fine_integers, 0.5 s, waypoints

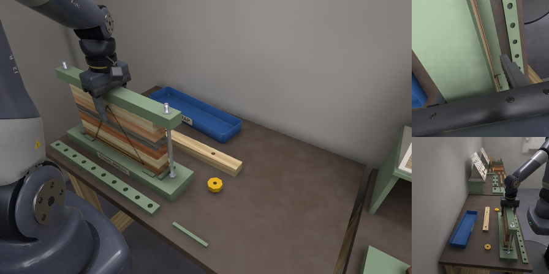R 366 176 978, 0 0 -100, -100 -2 0, 61. Base. Camera 26 -363 1363, 64 45 -62, 58 -81 2
36587,17571,97804,-22374,22036,-68,6149,0,0,0

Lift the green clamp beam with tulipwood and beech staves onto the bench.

36906,17498,97828,-22329,21994,-110,14,3,6,2
